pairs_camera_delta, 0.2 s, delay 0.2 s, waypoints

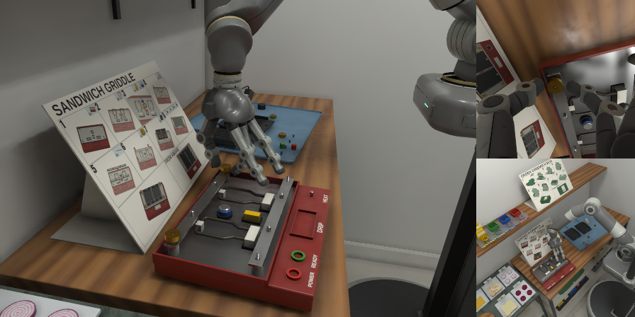R -27 9 835, -3 91 42, 82 26 -50, 34, tips 0 -30 176, 30 120 161, 0 28 178, -30 116 165. Base. Camera 1301, 3 -91 -42

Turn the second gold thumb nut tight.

position x=+0 y=-1 z=-1 rotation rx=+0.3 ry=-9.1 rz=-4.2 grip=-1 thumb thumb_x=+0 thumb_y=-1 thumb_z=+0 index index_x=+0 index_y=+3 index_z=-3 middle middle_x=+0 middle_y=+0 middle_z=+0 ring ring_x=+0 ring_y=+9 ring_z=-7 | base forward=+0 left=+0 turn_left=+0.0
